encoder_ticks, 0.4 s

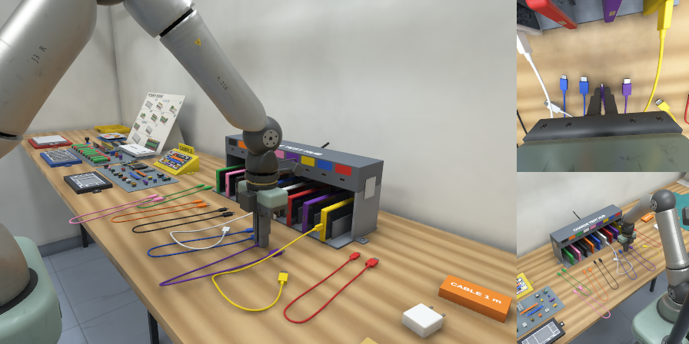R joints 14 31 -1 110 1 39 -12, 505 -128 15, 0 0 -100, -7 -100 0, 6. Torso joints 486. Base. Camera 89 -596 344, 63 73 -28, 76 -65 1
2212,2396,2035,3305,2056,2489,1910,6,486,0,0,2048

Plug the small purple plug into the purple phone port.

2212,2381,2036,3299,2055,2510,1908,0,486,0,0,2048
